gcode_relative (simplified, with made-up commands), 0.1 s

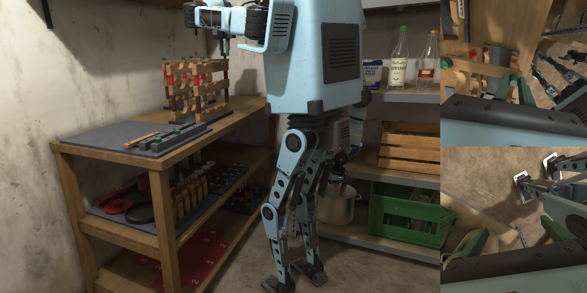R -26 -262 432, 6 13 -99, 31 94 14, 110. L 479 22 1161, 0 0 -100, -91 -41 0, 20. Base. Camera -734 999 1172, 76 -57 -32, -61 -79 -4

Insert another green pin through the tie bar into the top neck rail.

T2 G91 G1 X0.3 Y0.3 Z-1.9 A0.0 B0.0 C0.0 S1.4
